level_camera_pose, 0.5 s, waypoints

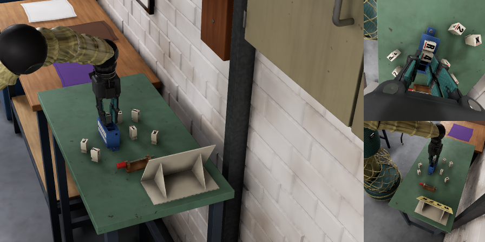R -221 1071 1672, 1 100 -1, 92 0 39, 23. Camera 1166, 1 54 84, 100 -2 0
R445768668501600499592500539023

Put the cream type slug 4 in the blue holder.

R445771668501600499592500539001
